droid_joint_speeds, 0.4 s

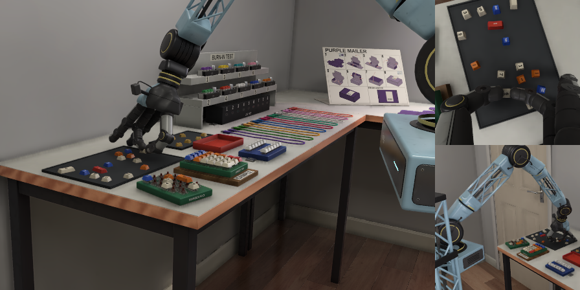R joints 34 44 9 100 27 36 -14, 731 -230 22, 22 30 -93, 82 -57 1, 11, tips 0 -19 158, 30 111 168, 0 15 160, -30 117 164. Torso joints 454. Camera 286 900 340, 21 -95 -24, -97 -23 4

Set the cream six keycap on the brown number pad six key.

[0.00, -0.05, 0.01, 0.06, 0.01, -0.02, 0.00, 1.00, 0.000, 0.000, 0.000, 0.000, 0.000, 0.000, 0.000, 0.000, 0.000, 0.000, 0.002, -0.001, 0.000]
